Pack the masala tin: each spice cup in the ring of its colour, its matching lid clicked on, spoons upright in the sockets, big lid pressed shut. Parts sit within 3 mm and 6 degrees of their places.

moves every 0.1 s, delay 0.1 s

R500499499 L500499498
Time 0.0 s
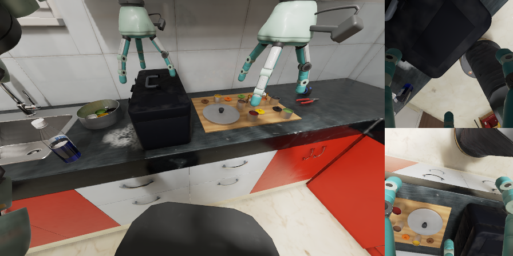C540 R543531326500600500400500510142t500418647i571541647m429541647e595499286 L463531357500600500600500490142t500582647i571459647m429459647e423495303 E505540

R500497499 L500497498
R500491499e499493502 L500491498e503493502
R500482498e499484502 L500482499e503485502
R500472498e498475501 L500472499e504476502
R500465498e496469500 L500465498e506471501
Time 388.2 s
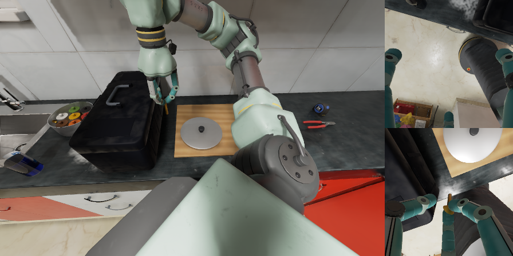C548 R477560334500600500565500424015t500470646i508503647m493503646e534529362 L375528278500600500567500574142t500582647i571459647m429459647e393493213 E452548

hold
B503503500
B508508500
B513513500
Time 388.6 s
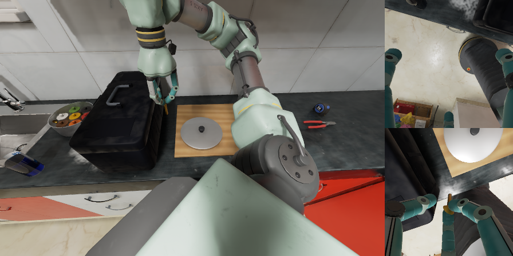C548 R477560334500600500565501424015t500470646i508503647m493503646e533529362 L375528278500600500567500574142t500582647i571459647m429459647e392493214 E452548

B518519500
B524524500
B529529501
B533534501
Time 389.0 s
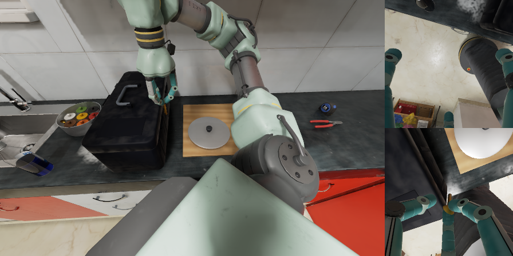C548 R476560334500600500565500424015t500470646i508503647m493503646e533529362 L374528278500600500567500574142t500582647i571459647m429459647e392493214 E452548

B537538500
B541542500
B544545501
B547548501
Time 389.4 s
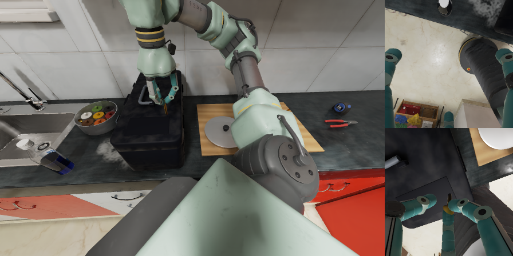C548 R476560334500600500565500424015t500470646i508503647m493503646e533529362 L374528278500600500567500574142t500582647i571459647m429459647e392493214 E452548

B549549501
B551551501
B551552501
B551553500
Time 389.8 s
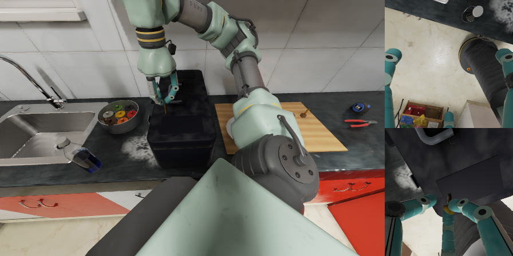C548 R477560334500600500565500424015t500470646i508503647m493503646e534529361 L375528278500600500567500574142t500582647i571459647m429459647e393493214 E452548

B551552501
B551551501
B549549501
B546547500
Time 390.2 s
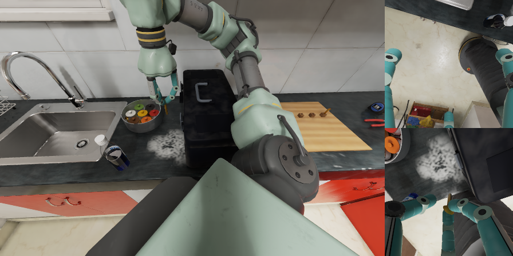C548 R477560334500600500565500424015t500470646i508503647m493503646e535529362 L375528278500600500567500574142t500582647i571459647m429459647e394493214 E452548

B544544501
B541541501
B537538500
B532534500
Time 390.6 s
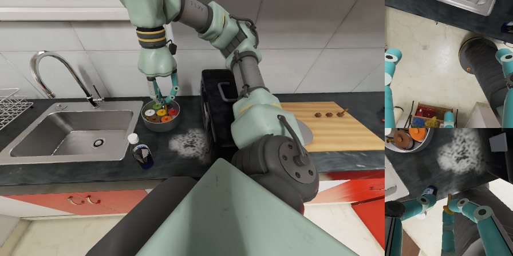C548 R477560333500600500565500424015t500470646i508503647m493503646e535529361 L375528278500600500567500574142t500582647i571459647m429459647e394493213 E452548

B528528501
B523523501
B518518500
B512513500
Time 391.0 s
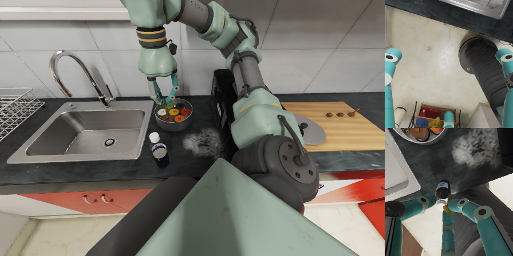C548 R478560333500600501565500424015t500470646i508503647m493503646e536529362 L375529278500600500567500574142t500582647i571459647m429459647e394493213 E452548

B507507500
hold
hold
hold
